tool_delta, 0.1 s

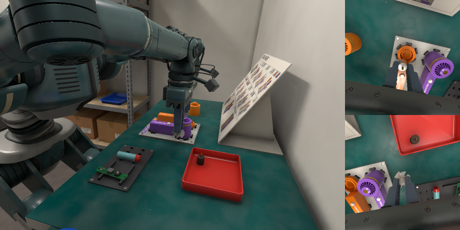R 26 234 495, -1 100 -1, -27 -1 -96, 13. L 61 236 662, -1 100 0, -27 0 -96, 19. Base. Camera 1114, 1 37 93, 100 -4 0

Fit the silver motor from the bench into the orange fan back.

R500500500500500500498 L512507514500501500496 B500500500
